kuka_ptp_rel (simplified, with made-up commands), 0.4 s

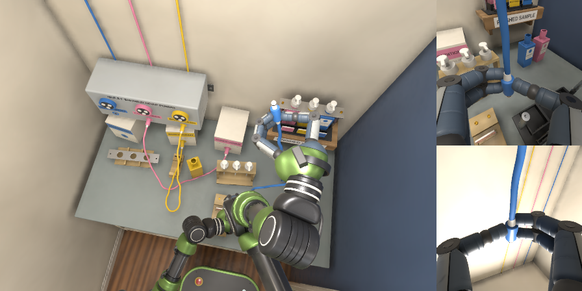R joints -33 83 122 -45 -102 -125, 541 -27 1665, 88 46 -14, -48 82 -30, 7, tips 0 -10 125, 12 14 130, -12 15 130. L joints -17 -12 128 53 -69 49, 505 -18 1015, 83 -43 -35, -49 -87 -11, 7, tips 0 11 125, 12 -13 130, -12 -14 131. Torso joints 616. Base. Camera 249 28 2173, 37 8 -93, 19 -98 -1

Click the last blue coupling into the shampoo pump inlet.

R: GRIP(0.0)
L: PTP_REL {A1 -0.03, A2 1.93, A3 3.18, A4 -1.39, A5 -3.11, A6 4.28}
L: GRIP(0.0)
